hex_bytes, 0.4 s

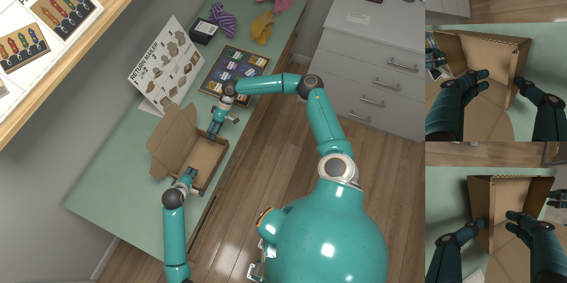R -54 1079 551, -33 81 -49, -36 -59 -73, 35, tips 0 -28 145, 12 24 146, -12 24 146. L -147 1076 358, 14 80 58, -37 58 -72, 44, tips 0 41 145, 12 -20 146, -12 -20 146. Base. Camera 2032, -5 90 44, 100 5 0

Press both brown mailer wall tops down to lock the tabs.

81976A8B1800800800D6C80080080080080080080080080080884E857800800800C75800800800800800800800800800800800800
